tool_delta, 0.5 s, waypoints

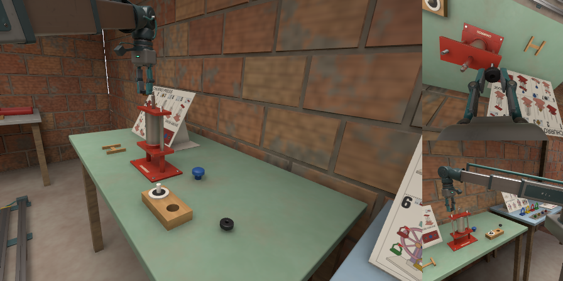R -233 68 772, 0 100 0, -87 0 49, 30. Base. Camera 353, 2 30 95, 100 -5 0

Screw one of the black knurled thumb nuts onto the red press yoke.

R497500509500499491470 B500500500
